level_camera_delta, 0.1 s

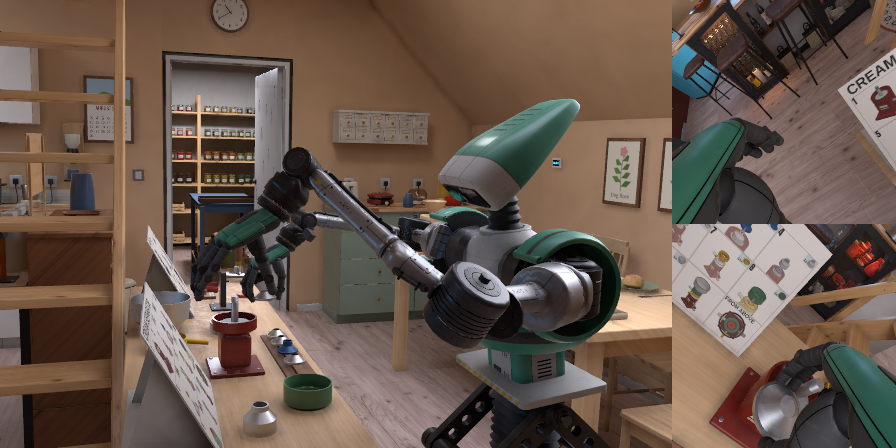R -173 394 1620, -1 100 1, -93 -1 -37, 54, tips 15 13 124, 24 82 126, 7 81 126, -9 41 60, -21 41 54. L -154 237 1010, 0 100 0, 96 0 27, 96, tips 15 12 123, 21 -106 124, 4 -106 125, -13 -107 122, -28 -104 102. Base. Camera 598, 0 12 99, 100 -2 0

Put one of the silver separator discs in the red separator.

R460475514500496500485t500505500i500498500m500497500r500500500l500500501 L500500500 B500500500
